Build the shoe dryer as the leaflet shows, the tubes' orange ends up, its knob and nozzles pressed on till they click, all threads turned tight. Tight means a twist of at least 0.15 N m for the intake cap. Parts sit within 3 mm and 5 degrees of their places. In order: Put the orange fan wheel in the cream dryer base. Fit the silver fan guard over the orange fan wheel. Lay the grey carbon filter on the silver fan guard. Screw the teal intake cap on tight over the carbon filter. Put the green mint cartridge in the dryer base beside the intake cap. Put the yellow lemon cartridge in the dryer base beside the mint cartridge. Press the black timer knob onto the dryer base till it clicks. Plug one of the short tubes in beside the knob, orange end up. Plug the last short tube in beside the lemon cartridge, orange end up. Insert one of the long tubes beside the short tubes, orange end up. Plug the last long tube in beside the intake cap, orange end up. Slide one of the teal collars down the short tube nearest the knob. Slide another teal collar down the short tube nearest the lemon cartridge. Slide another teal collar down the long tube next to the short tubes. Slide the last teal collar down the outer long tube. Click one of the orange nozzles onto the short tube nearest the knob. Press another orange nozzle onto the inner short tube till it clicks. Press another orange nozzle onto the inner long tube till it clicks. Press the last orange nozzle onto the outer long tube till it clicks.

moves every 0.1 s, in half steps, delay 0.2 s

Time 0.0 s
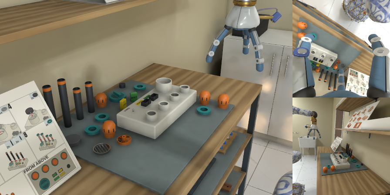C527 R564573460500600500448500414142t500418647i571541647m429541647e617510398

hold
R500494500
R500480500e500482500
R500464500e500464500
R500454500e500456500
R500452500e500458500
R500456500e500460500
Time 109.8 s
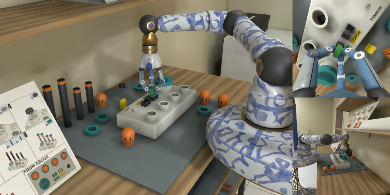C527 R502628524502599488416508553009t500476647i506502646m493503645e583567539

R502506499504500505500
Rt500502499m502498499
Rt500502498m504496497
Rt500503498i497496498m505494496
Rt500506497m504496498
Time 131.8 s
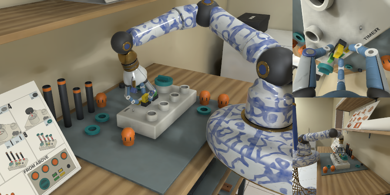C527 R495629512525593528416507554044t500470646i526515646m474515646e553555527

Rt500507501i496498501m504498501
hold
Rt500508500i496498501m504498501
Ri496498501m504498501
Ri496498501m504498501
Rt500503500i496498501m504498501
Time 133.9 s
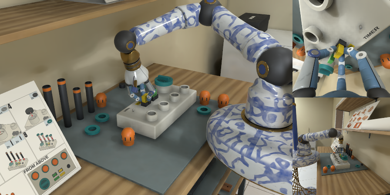C527 R495629513520594527416502554013t500479647i509507648m491506647e556554528

hold
Rt500493500i504502500m496502500
Rt500495498
Rt500495499m496502500
R500500500t500493499i504503499m496502499
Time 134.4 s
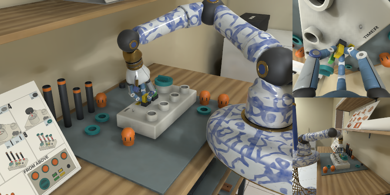C527 R495629512518595527416500554015t500478648i511508648m490507647e558554528

Rt500494500i504502499m496502499
Rt500497500i505502499m495502499
Ri505501499m495502499
Ri505502499m495502499
Ri505503500m494503500
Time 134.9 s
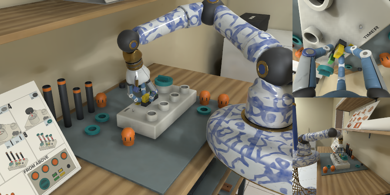C527 R495629513518595527416501554030t500469646i517511647m484510646e558554528

Ri506504500m493503501
Ri505503501m494503501
hold
Rt500499500i503501500m497502500
R500498500
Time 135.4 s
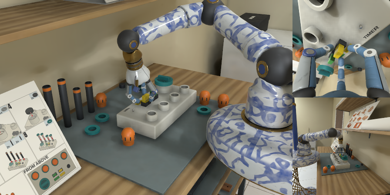C527 R495629513518595527416501554041t500470646i524514646m476514646e558554528

R500496500
R500494500
R500490500
R500476500
R498464501
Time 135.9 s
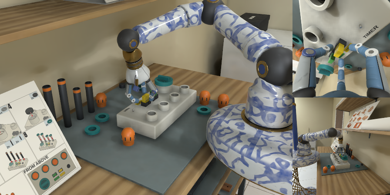C527 R495628513518595527416501554046t500469646i527515646m473515646e558553528

R493464508501502502500
R486474518502504506500e504494499
R470500536503508510500e498512504
R455522556504512512500e488524504
R445536576504514515500e486532505
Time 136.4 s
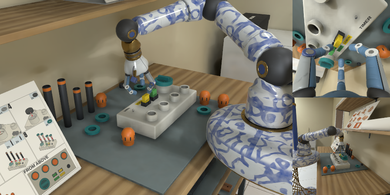C527 R493621515515595527417497556046t500469646i527515646m473515646e559549527

R443538593504514518500e491536507
R448530606500514520500e497536510
R455516611498512520500e499532508
R464506614496510518500e498530507
R472500613495510516500e495528504
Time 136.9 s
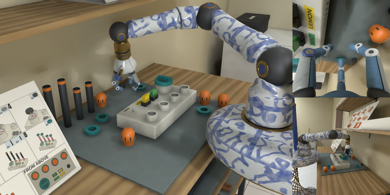C527 R478629539506596526427486567046t500469646i527515646m473516646e556558529

R476500610495510516500e490526500
R479504603495510516500e484528495
R484514596495512516500e477538493
R489524587496512518500
R494536568496512518500
